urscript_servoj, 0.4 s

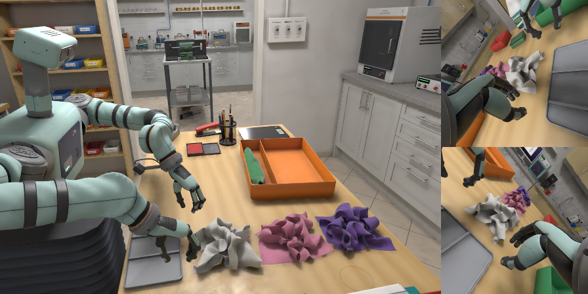R joints 74 116 -72 127 -112 48 -154, 434 -397 987, 0 0 -100, 100 6 0, 32, tips 13 17 105, 18 62 106, 3 61 105. L joints 95 5 -61 80 79 -95 84, 461 -214 979, -1 1 -100, -81 59 1, 25, tips 13 -22 104, 18 -59 105, 3 -60 105. Torso joints 214. Base. Camera 476 -868 1448, 11 90 -41, 99 -13 -3
servoj([1.2832, 2.0284, -1.2593, 2.2212, -1.9499, 0.8378, -2.6929]) # right
rq_move(154) # right
set_thumb([0.013, 0.017, 0.105]) # right
set_index([0.018, 0.062, 0.106]) # right
set_middle([0.003, 0.061, 0.105]) # right
servoj([1.6607, 0.0840, -1.0730, 1.3896, 1.3718, -1.6617, 1.4585]) # left
rq_move(176) # left
set_thumb([0.013, -0.022, 0.104]) # left
set_index([0.018, -0.059, 0.105]) # left
set_middle([0.003, -0.060, 0.105]) # left
set_torso([0.214])
set_base([0.000, 0.000, 0.0000])

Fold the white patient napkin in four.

servoj([1.2818, 2.0262, -1.2604, 2.2216, -1.9539, 0.8373, -2.6892]) # right
set_middle([0.003, 0.062, 0.105]) # right
servoj([1.7208, -0.0451, -1.1358, 1.1463, 1.3398, -1.6561, 1.6165]) # left
rq_move(169) # left
set_thumb([0.013, -0.019, 0.105]) # left
set_base([0.000, 0.000, 0.0001])
